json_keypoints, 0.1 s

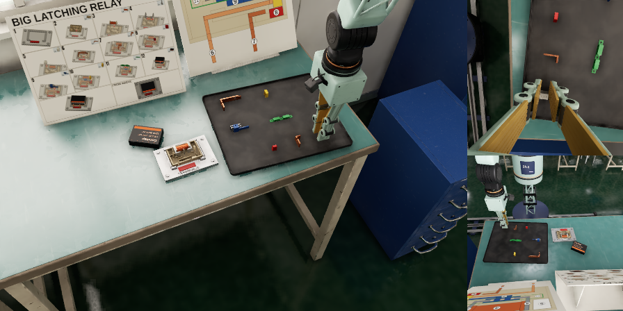R 749 -147 44, 0 0 -100, 100 -8 0, 17. Camera 134 393 975, 54 -24 -81, -38 -92 2
{"arm": {"points": [748.6, -147.3, 164.1, 730.3, -146.1, 44.1, 767.3, -148.9, 44.2]}}

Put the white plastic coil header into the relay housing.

{"arm": {"points": [751.7, -133.9, 188.1, 734.9, -132.9, 68.1, 768.7, -135.4, 68.1]}}
